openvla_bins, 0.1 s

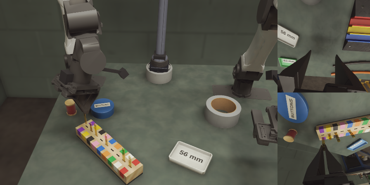R -146 46 763, -28 90 34, 67 44 -60, 8. L 315 102 653, -2 80 60, 98 13 -13, 75. Camera 583, 0 -81 -59

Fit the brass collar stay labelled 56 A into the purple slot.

128 128 129 128 129 129 11 128 128 128 128 128 128 255
